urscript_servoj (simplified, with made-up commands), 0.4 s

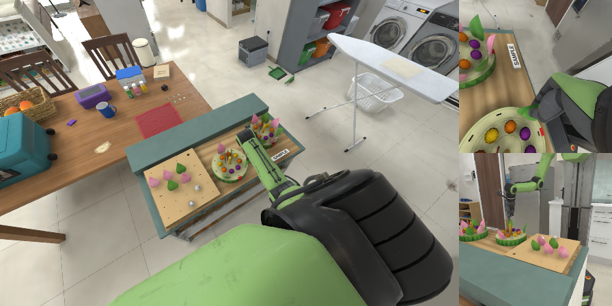R joints 11 16 77 -97 131, 444 -332 133, 28 20 -94, -65 -69 -34, 0, tips 16 37 124, 17 54 125, 6 45 63, -10 43 56. Torso joints 936. Base. Head -28 58. Camera 111 -33 897, 47 -25 -85, -47 -88 0
servoj([0.1999, 0.2769, 1.3414, -1.6983, 2.2838])
rq_move(255)
set_thumb([0.016, 0.037, 0.124])
set_index([0.017, 0.054, 0.125])
set_middle([0.006, 0.045, 0.063])
set_ring([-0.010, 0.043, 0.056])
set_torso([0.936])
set_base([0.000, 0.000, 0.0000])
set_head([-0.4903, 1.0107])

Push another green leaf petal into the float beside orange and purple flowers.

servoj([0.2009, 0.2724, 1.3093, -1.6665, 2.2850])
set_thumb([0.018, 0.048, 0.120])
set_index([0.018, 0.043, 0.121])
set_middle([0.006, 0.045, 0.062])
set_base([0.000, 0.000, -0.0003])
